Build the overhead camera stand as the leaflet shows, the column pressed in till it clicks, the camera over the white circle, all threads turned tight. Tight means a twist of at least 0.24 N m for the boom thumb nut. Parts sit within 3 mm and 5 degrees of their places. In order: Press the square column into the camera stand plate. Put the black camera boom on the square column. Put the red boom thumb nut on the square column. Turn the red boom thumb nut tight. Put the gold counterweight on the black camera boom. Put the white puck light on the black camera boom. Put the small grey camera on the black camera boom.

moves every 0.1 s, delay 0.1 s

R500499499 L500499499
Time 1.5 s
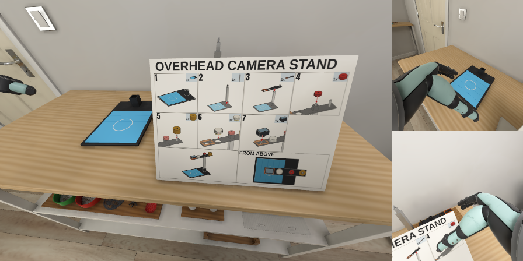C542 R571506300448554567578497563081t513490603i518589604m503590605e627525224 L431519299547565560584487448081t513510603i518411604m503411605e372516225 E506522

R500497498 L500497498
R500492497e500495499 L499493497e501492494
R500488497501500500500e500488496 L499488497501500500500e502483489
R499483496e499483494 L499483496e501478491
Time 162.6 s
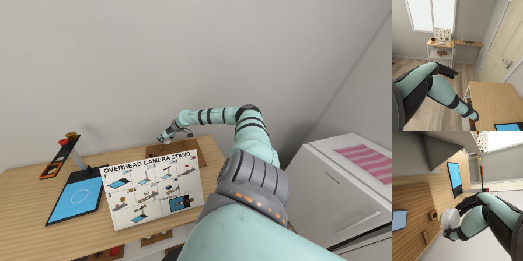C537 R459625394476587544412500452041t512511604i518566606m503564605e553564355 L367531219465565567582487556081t513510603i518411604m503411605e444495143 E440537

B504504523
B502502511
B504502516
B508504531
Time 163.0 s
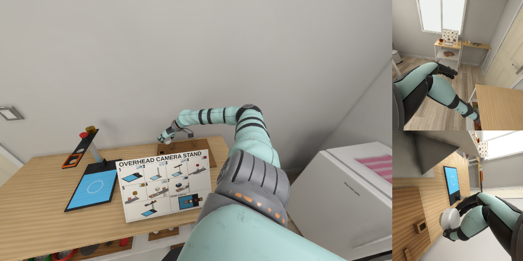C537 R458625394476586544412500452041t512511604i518566606m503564605e548564355 L367530219464565567582488556081t513510603i518411604m503411605e443495142 E440537

B511506546
Rt500513498m501496499 B513507557
B514508562
B514508561
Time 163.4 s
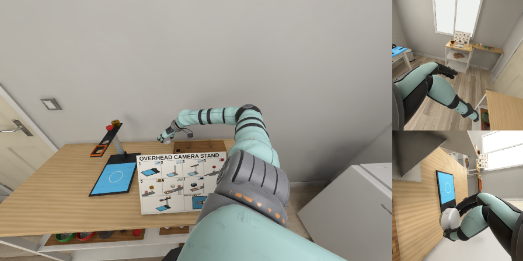C537 R458625393476587544412500452042t512511604i518566606m504565605e553564353 L366531219465565567582487556081t513510603i518411604m503411605e443495142 E440537

B513507554
B510506541
B506503525
hold
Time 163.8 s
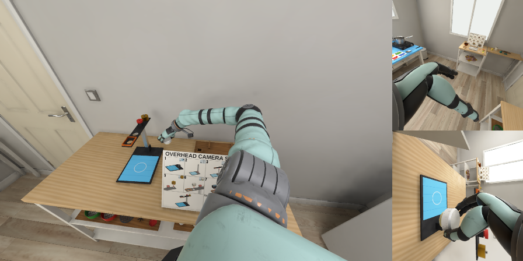C537 R459625394476586544412500452042t512511604i518566606m504565605e551563355 L367531219465565567582487556081t513510603i518411604m503411605e445495142 E440537

hold
hold
hold
hold
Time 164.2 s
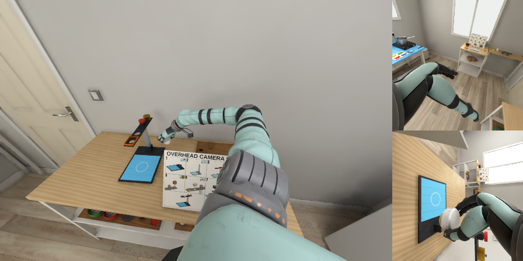C537 R458625394476586544412500452042t512511604i518566606m504565605e548564355 L366530219464565567582488556081t513510603i518411604m503411605e443495142 E440537

hold
hold
hold
hold
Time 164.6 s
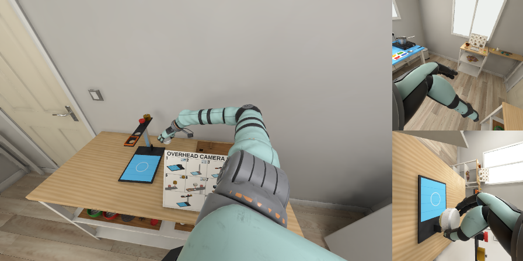C537 R458625394476586544412500452042t512511604i518566606m504565605e549564355 L366531219465565567582487556081t513510603i518411604m503411605e444495142 E440537

R493494501500503500500t502513498
R482489503500507500500
R471484504500512500500
R462479505500516500500
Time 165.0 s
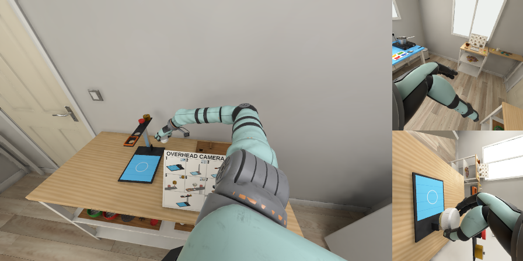C537 R451622396481587546408500461042t512511604i518566606m504565605e543563357 L366531219464565567582488556081t513510603i518411604m503411605e443494142 E440537

R455476507500518500500
R451475509501520500500
R448477509501521501500
R448482510501521501500
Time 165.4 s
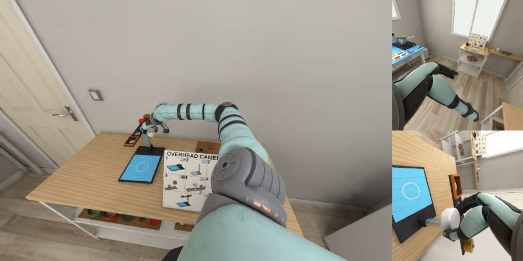C537 R428612401497587550400500494042t513511604i518566606m504565605e524565360 L366531219464565567582487556081t513510603i518411604m503411605e444494142 E440537

R452489509501519500500
R460496507501516500500
R474503503501510501500
R488507500501505501500
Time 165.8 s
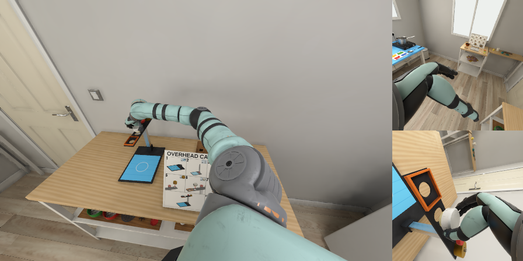C537 R414611404507587549401500513042t513511604i518566606m504565605e503568357 L367531219465565567582487556081t513510603i518411604m503411605e445495142 E440537

R497505500
hold
R502499499501500500500
hold
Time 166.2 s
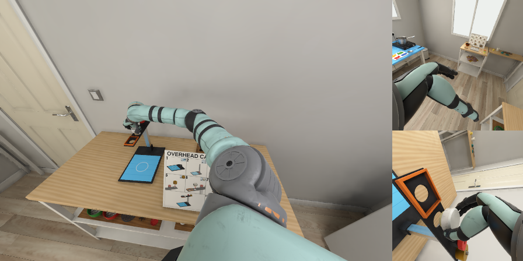C537 R412613404507586550401500515042t513511604i518566606m504565605e501569356 L367531219465565567582487556081t513510603i518411604m503411605e444495142 E440537

hold
hold
hold
R501499499499500500500
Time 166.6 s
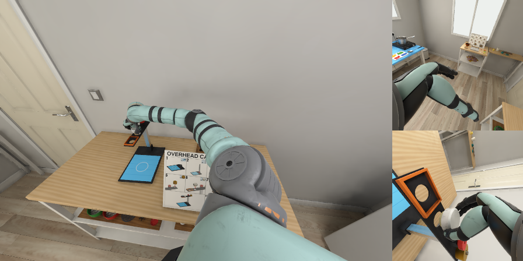C537 R413613404507586550401500515042t513511604i518566606m504565605e501569356 L367531219465565567582487556081t513510603i518411604m503411605e444495142 E440537

R502501499498500500500
R502503499
R502504499499500500500
R501503499
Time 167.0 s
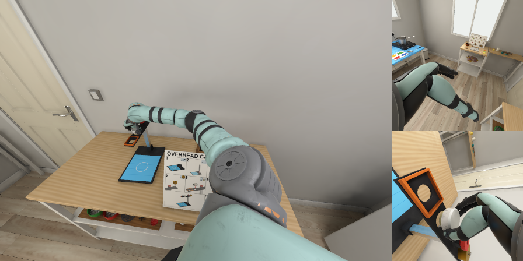C537 R413615404507587548401500515042t513511604i518566606m504565605e501570356 L367531219465565567582487556081t513510603i518411604m503411605e444495142 E440537

R501503499
R501504499
R501504499
R501504499
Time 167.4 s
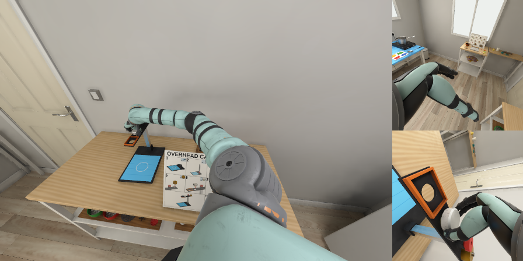C537 R413617404507587548401500514042t513511604i518566606m504565605e501571356 L367531219465565567582487556081t513510603i518411604m503411605e444495142 E440537

R501503499
R501502499
hold
hold
